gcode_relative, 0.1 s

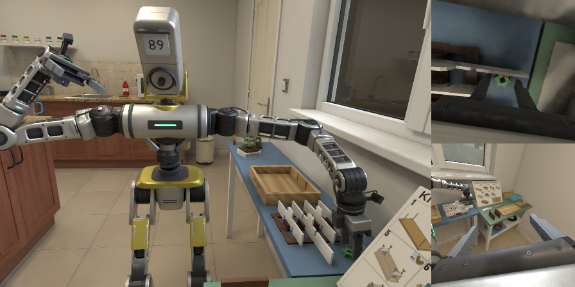R 230 -213 1236, 69 66 -29, 71 -56 42, 110. L 425 529 809, 1 17 -98, 100 -9 0, 50. Base. Camera 976 74 1276, -95 11 -28, 11 99 3

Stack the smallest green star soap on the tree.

T2 G91 G1 X0.3 Y0.4 Z-3.1
